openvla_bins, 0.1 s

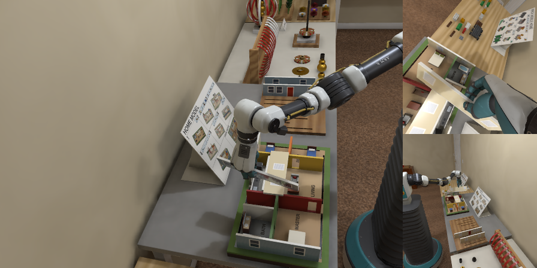R 169 116 1167, 27 41 87, -34 89 -31, 2, tips 16 39 124, 24 57 124, 8 56 124, -10 40 61, -21 40 55. Base. Camera 1078, -12 -77 -62

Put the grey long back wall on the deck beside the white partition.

126 129 128 124 134 137 0 128 128 128 128 128 128 128 128 128 128 128 128 128 128 128 128 128 128
